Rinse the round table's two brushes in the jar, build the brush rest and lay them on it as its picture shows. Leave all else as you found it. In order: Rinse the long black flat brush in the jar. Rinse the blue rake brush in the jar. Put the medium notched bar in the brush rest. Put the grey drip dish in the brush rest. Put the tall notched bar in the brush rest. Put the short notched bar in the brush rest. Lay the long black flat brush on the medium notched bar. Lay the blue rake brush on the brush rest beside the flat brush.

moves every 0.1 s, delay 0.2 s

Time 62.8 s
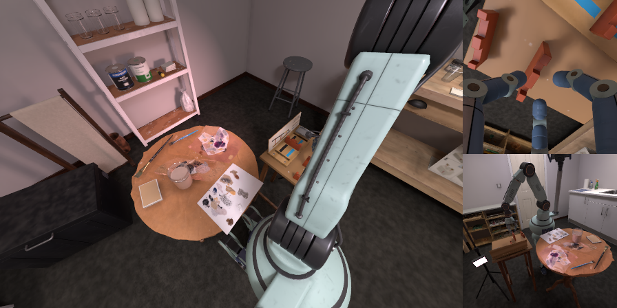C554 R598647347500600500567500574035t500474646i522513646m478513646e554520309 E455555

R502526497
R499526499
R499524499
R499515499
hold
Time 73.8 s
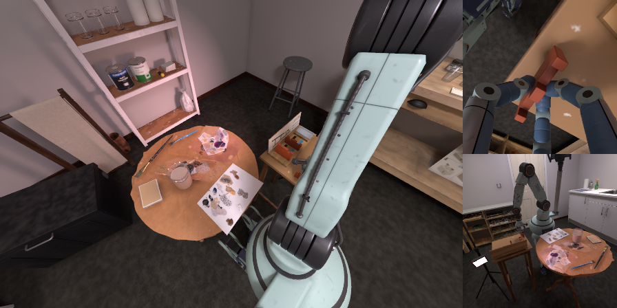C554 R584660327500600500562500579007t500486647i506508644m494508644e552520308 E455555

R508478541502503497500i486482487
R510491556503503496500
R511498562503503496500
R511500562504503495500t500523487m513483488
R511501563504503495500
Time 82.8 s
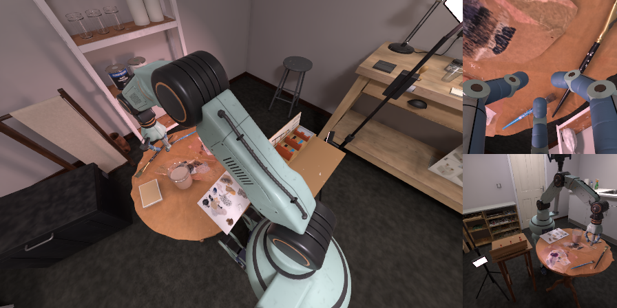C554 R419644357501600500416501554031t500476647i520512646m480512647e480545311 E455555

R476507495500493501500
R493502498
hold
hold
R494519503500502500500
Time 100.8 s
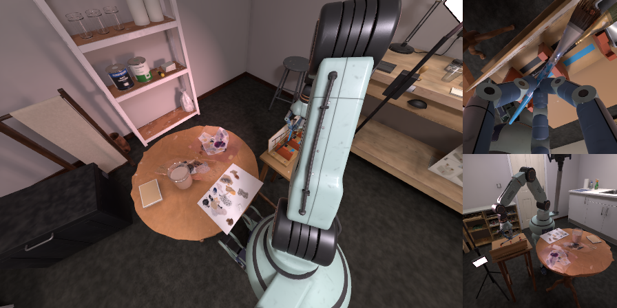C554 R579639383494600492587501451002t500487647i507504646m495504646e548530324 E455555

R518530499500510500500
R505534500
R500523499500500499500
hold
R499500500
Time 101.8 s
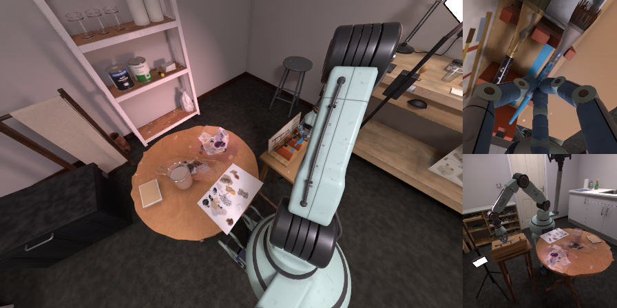C554 R595654381492599493569500428002t500487647i507504646m495504646e560538331 E455555

R500507500
R500506500
R500506500
R500505500
hold
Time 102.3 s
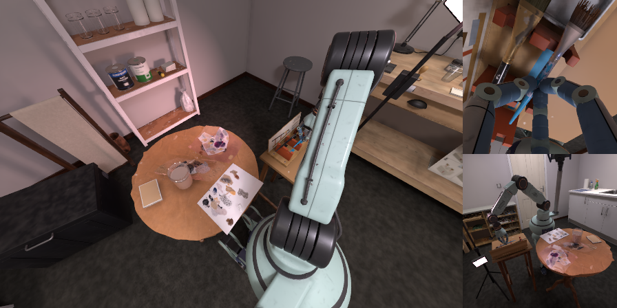C554 R595658381490599490569500427002t500487647i507504646m495504646e562542333 E455555

hold
R500501500t500505497i495497497m505497496
R500500499t500500499i501500499m498500499
Rt500495500i508504500m491505500
Rt500493501i510505501m489506501
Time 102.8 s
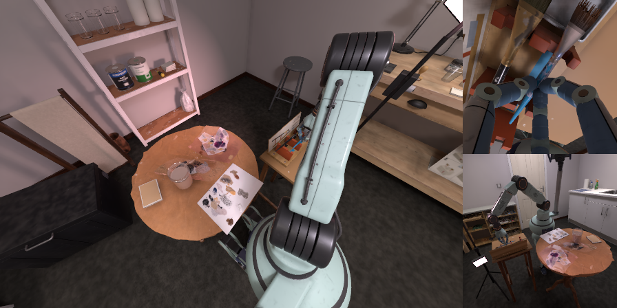C554 R595659381490599490569500427002t500487647i507504646m495504646e562542334 E455555

Rt500493500i509505501m490505501
Rt500497500
R500498500
R501487500
R501475500t500494500i506503500m495503500
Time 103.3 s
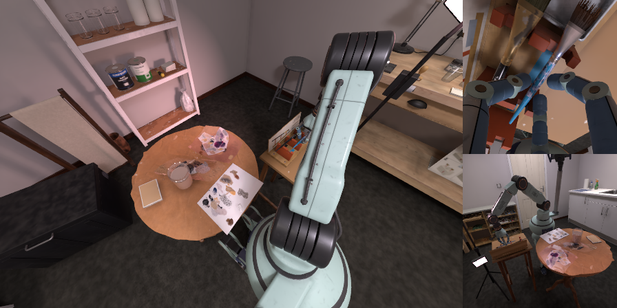C554 R595659381490599490569500427023t500479647i516509646m484509647e562542333 E455555

R503468502501500499500t500482500i516509500m485509500
R506466506t500474500i525514500m475515500
R512463511502500498500t500469500i528516500m471517500
R517461516503500496500
R519459518504500496500
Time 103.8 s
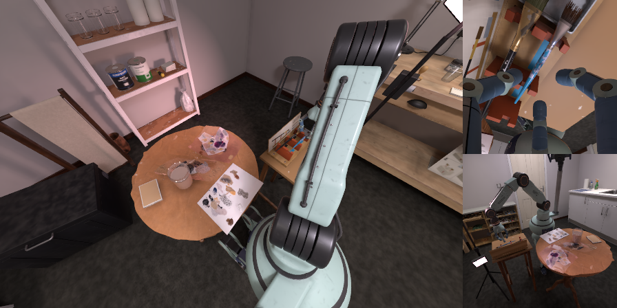C554 R596645382491599491569500427053t500464647i530517647m471517647e560536329 E455555

R520459519504500496500
R519461518504500496500
R518463517503500496500t500499500i501501500
R511478510502500498500
R504493503
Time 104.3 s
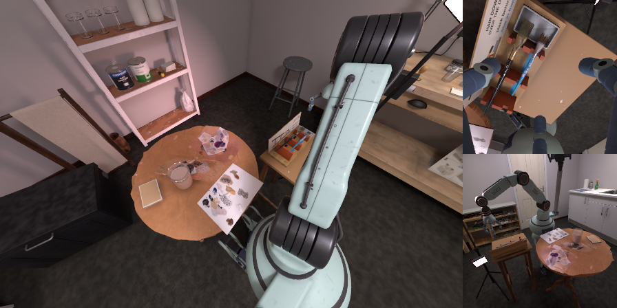C554 R607623392498600499569500427099t500443647i549528646m450529647e561534326 E455555

R500500500
hold
hold
hold
hold
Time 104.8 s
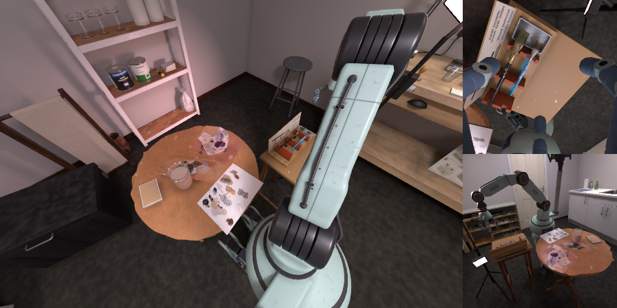C554 R610617395500600500569500427100t500442647i550529647m450529647e562534326 E455555

hold
hold
hold
hold
hold
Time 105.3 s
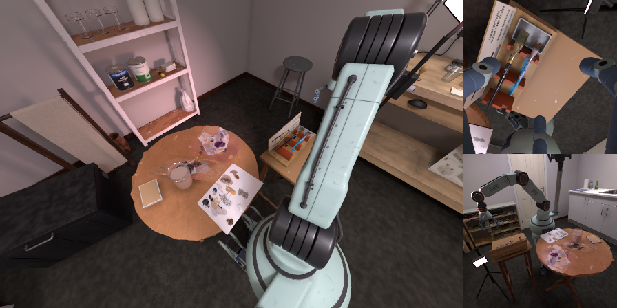C554 R610617395500600500569500427100t500442647i550529647m450529647e562534326 E455555

hold
hold
hold
hold
hold
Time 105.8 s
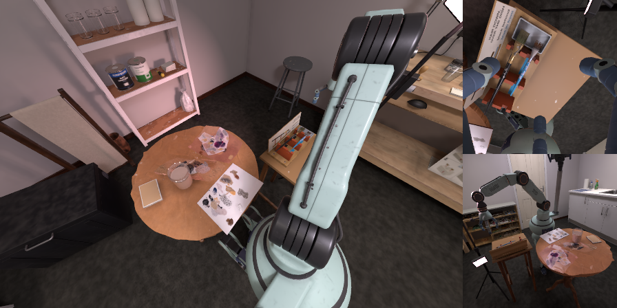C554 R610617395500600500569500427100t500442647i550529647m450529647e562534326 E455555

hold
hold
hold
hold
hold
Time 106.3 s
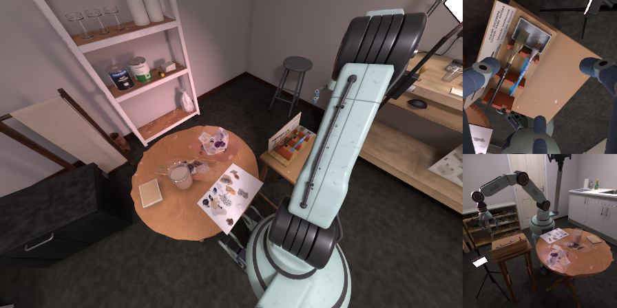C554 R610617395500600500569500427100t500442647i550529647m450529647e562534326 E455555

done
